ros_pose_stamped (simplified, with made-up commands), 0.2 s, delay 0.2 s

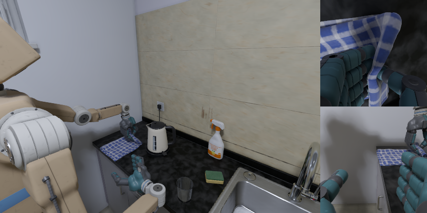R 393 -68 885, 17 98 -7, 98 -18 0, 109, tips 0 -69 181, 43 66 184, 14 66 184, -14 66 184, -43 66 184. L 713 221 850, 12 -4 -99, 94 -31 13, 0, tips 0 14 177, 43 -8 183, 14 -8 183, -14 -8 183, -43 -7 183. Camera -59 -652 1515, 76 55 -34, 58 -81 -3
right_pose: {position: {x: 0.3933, y: -0.0677, z: 0.8853}, orientation: {x: -0.561, y: -0.469, z: -0.523, w: 0.439}}
right_gripper: {position: 0.1091}
right_thumb: {thumb_x: 0.0000, thumb_y: -0.0688, thumb_z: 0.1805}
right_index: {index_x: 0.0427, index_y: 0.0661, index_z: 0.1838}
right_middle: {middle_x: 0.0142, middle_y: 0.0661, middle_z: 0.1838}
right_ring: {ring_x: -0.0142, ring_y: 0.0661, ring_z: 0.1838}
right_little: {little_x: -0.0427, little_y: 0.0661, little_z: 0.1838}
left_pose: {position: {x: 0.7134, y: 0.2210, z: 0.8502}, orientation: {x: 0.809, y: 0.584, z: 0.039, w: 0.051}}
left_gripper: {position: 0.0000}
left_thumb: {thumb_x: 0.0000, thumb_y: 0.0138, thumb_z: 0.1770}
left_index: {index_x: 0.0427, index_y: -0.0075, index_z: 0.1827}
left_middle: {middle_x: 0.0142, middle_y: -0.0076, middle_z: 0.1827}
left_ring: {ring_x: -0.0142, ring_y: -0.0076, ring_z: 0.1827}
left_little: {little_x: -0.0427, little_y: -0.0075, little_z: 0.1827}

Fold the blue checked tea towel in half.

right_pose: {position: {x: 0.3932, y: -0.0676, z: 0.8854}, orientation: {x: -0.561, y: -0.469, z: -0.523, w: 0.439}}
right_gripper: {position: 0.1101}
right_thumb: {thumb_x: 0.0000, thumb_y: -0.0694, thumb_z: 0.1804}
right_index: {index_x: 0.0427, index_y: 0.0666, index_z: 0.1837}
right_middle: {middle_x: 0.0142, middle_y: 0.0666, middle_z: 0.1837}
right_ring: {ring_x: -0.0142, ring_y: 0.0666, ring_z: 0.1837}
right_little: {little_x: -0.0427, little_y: 0.0666, little_z: 0.1837}
left_pose: {position: {x: 0.7268, y: 0.2183, z: 0.8591}, orientation: {x: 0.806, y: 0.583, z: 0.059, w: 0.079}}
left_thumb: {thumb_x: 0.0000, thumb_y: -0.0043, thumb_z: 0.1686}
left_index: {index_x: 0.0427, index_y: 0.0020, index_z: 0.1786}
left_middle: {middle_x: 0.0142, middle_y: 0.0015, middle_z: 0.1785}
left_ring: {ring_x: -0.0142, ring_y: 0.0014, ring_z: 0.1785}
left_little: {little_x: -0.0427, little_y: 0.0021, little_z: 0.1785}
